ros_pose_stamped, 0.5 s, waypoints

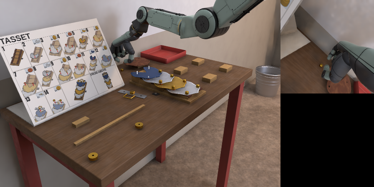R 822 40 837, 0 0 -100, 95 32 0, 12, tips 22 35 128, 23 78 130, 8 52 90, -13 48 80. Base. Camera -190 783 1277, 69 -58 -43, -65 -76 -1
pose: {position: {x: 0.8225, y: 0.0396, z: 0.8370}, orientation: {x: 0.583, y: 0.812, z: -0.001, w: 0.002}}
gripper: {position: 0.0115}
thumb: {thumb_x: 0.0221, thumb_y: 0.0345, thumb_z: 0.1283}
index: {index_x: 0.0234, index_y: 0.0778, index_z: 0.1304}
middle: {middle_x: 0.0081, middle_y: 0.0524, middle_z: 0.0899}
ring: {ring_x: -0.0133, ring_y: 0.0482, ring_z: 0.0801}
base: {forward: 0.0000, left: 0.0000, turn_left: 0.000}

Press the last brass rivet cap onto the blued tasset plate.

pose: {position: {x: 0.8192, y: 0.0452, z: 0.8009}, orientation: {x: 0.583, y: 0.812, z: -0.001, w: 0.002}}
gripper: {position: 0.0060}
thumb: {thumb_x: 0.0222, thumb_y: 0.0395, thumb_z: 0.1284}
index: {index_x: 0.0234, index_y: 0.0728, index_z: 0.1304}
middle: {middle_x: 0.0081, middle_y: 0.0525, middle_z: 0.0902}
ring: {ring_x: -0.0141, ring_y: 0.0482, ring_z: 0.0796}
base: {forward: 0.0001, left: 0.0000, turn_left: 0.000}
